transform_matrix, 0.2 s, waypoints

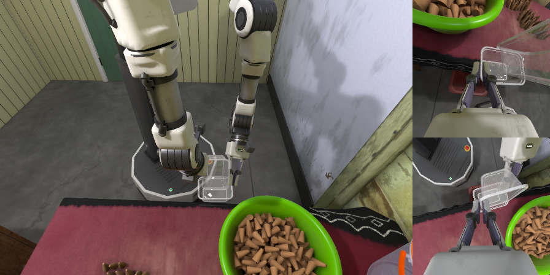R 490 -178 197, -20 41 -89, 83 55 7, 4. L 542 -82 90, 44 -65 -62, -65 -71 28, 4. Camera 764 -406 712, -51 46 -72, 68 74 -1
right matrix: -0.522 0.830 -0.198 0.490 0.724 0.554 0.412 -0.178 0.452 0.071 -0.889 0.197; gripper: 0.004
left matrix: 0.617 -0.651 0.442 0.542 -0.279 -0.706 -0.651 -0.082 0.736 0.278 -0.617 0.090; gripper: 0.004

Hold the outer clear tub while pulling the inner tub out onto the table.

right matrix: -0.522 0.830 -0.198 0.489 0.724 0.554 0.412 -0.177 0.451 0.072 -0.889 0.197; gripper: 0.000
left matrix: 0.616 -0.651 0.443 0.542 -0.278 -0.706 -0.652 -0.082 0.737 0.278 -0.616 0.090; gripper: 0.000
